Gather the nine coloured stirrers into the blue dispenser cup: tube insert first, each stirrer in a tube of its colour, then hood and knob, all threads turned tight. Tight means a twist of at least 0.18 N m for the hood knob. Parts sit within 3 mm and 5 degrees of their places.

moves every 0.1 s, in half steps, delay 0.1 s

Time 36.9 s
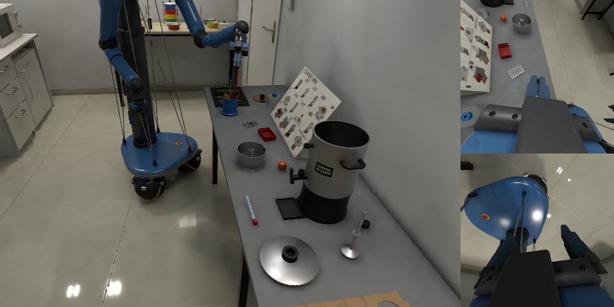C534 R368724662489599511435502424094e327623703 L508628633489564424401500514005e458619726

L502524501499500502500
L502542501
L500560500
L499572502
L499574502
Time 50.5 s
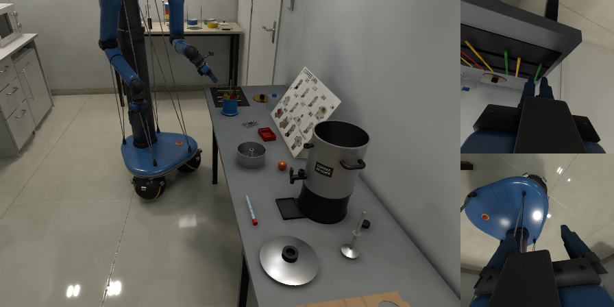C534 R368724662489599511435502424094e327623703 L480678711562576516475500597014e414633776

L500504500
L500500500500500500500
hold
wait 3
L506498500
L512500502
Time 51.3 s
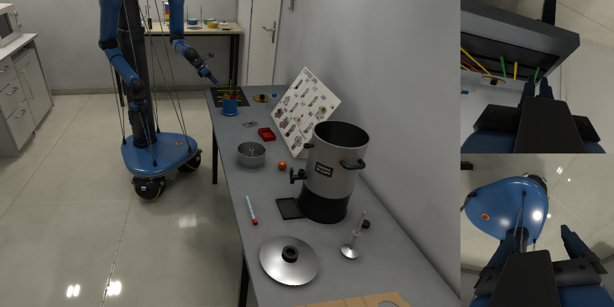C534 R368724662489599511435502424094e327623703 L481679712563576516475500597014e413633776

L512506502
L507514503
L504524501
L502532501
L500528500
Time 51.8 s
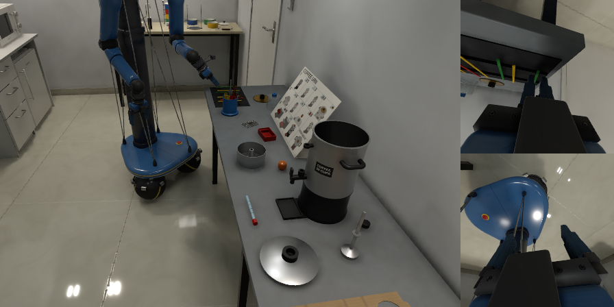C534 R368724662489599511435502424094e327623703 L483684712563576516475500597014e413633775

L500518500
L500508500
L500502500499500502500
hold
L500500500500500500486
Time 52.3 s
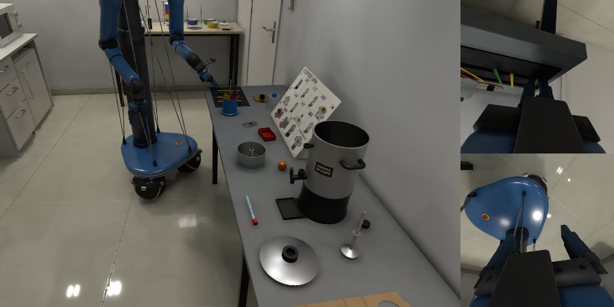C534 R368724662489599511435502424094e327623703 L483686712562577516475500597014e413633775

hold
hold
hold
hold
hold
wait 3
